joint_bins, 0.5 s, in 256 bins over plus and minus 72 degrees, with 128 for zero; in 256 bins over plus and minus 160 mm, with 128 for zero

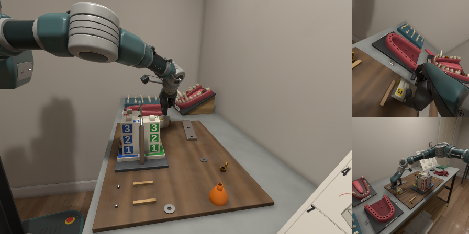R joints 95 32 -113 75 132 -46 -58, 609 -42 885, 0 1 -100, 17 99 1, 14, tips 17 26 107, 17 68 108, 6 43 74, -9 40 66, -21 39 59. Torso joints 662. Camera 378 -785 1151, 34 88 -34, 94 -35 5

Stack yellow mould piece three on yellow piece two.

126 127 128 128 126 130 129 16 127 133 128 128 123 128 128 128 128 128 128 128 128 128 128 128
